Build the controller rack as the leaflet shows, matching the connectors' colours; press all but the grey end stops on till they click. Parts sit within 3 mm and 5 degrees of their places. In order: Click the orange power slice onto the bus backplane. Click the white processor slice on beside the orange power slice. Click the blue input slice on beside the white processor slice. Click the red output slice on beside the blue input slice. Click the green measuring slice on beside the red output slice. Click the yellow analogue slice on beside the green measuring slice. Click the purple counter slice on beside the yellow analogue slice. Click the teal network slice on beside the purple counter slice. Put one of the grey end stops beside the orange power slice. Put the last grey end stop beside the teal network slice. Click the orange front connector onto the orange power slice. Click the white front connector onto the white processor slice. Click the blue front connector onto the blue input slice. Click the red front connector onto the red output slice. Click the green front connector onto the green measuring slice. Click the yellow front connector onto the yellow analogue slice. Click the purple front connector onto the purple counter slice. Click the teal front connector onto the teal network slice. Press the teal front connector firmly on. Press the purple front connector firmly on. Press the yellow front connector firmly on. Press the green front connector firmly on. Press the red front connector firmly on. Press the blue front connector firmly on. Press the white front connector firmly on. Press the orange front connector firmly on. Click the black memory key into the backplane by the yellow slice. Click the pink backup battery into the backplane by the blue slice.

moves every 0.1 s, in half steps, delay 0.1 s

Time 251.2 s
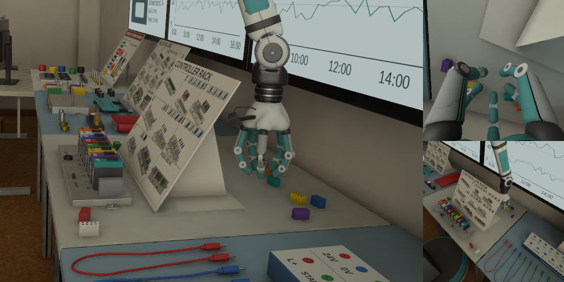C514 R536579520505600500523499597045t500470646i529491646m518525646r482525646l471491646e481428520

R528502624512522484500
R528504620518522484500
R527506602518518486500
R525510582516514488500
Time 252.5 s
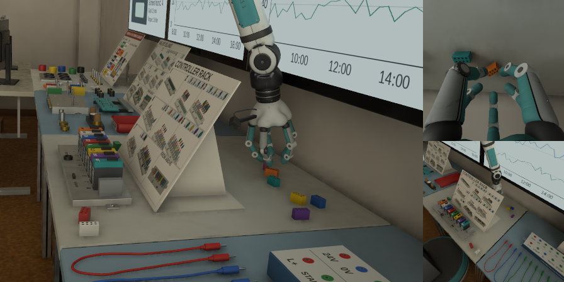C514 R547583559522597513544478587046t500469646i529490647m518525646r482525646l471490646e480436542

R498498494
hold
hold
hold
R498512498
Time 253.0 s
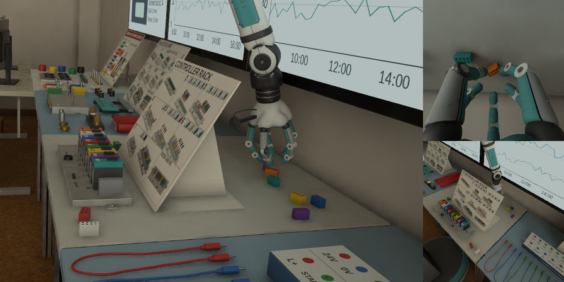C514 R547583558522597513544478587046t500469646i529490647m518525646r482525646l471490646e480435541

R496526496500498502500
R496532496
R498526498
R496518498
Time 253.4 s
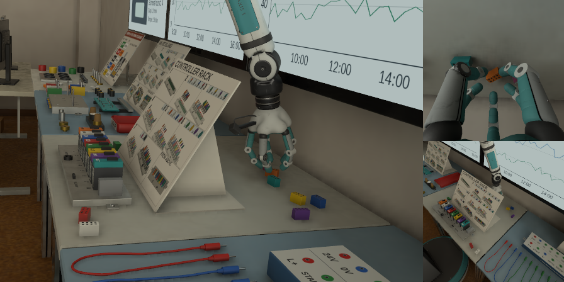C514 R547588558521597513543479588046t500469646i529490647m518525646r482525646l471490646e479441541

R498510498
hold
hold
Rt500501500i498501500m500499500r501499500l501501500
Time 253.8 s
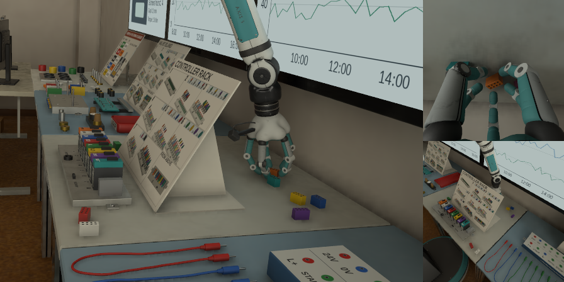C514 R547591558521597513543479588046t500469646i529490647m518525646r482525646l471490646e479444541

Rt500504500i495502500m498496500r503497500l504502500
hold
Rt500504500i495502500m497496500r502497500l505501500
Rt500504500i495502500m497496500r502496500l505501500
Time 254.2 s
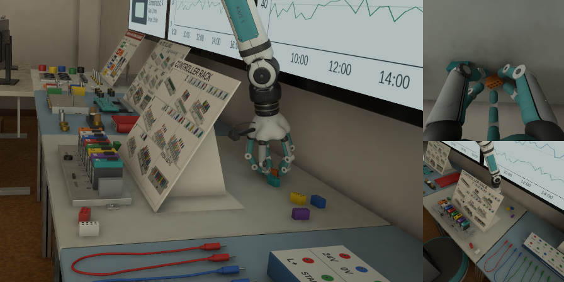C514 R547591558521597513543479588039t500473646i525492647m516522646r484523646l474492647e479444541

Rt500504500i495501500r502496500l505501500
Rt500504500i495501500m497496500r502496500l505502500
Rt500504500i499500499m497496500r503496500l500500499
Rt500504500i500500499m497496500l500500499
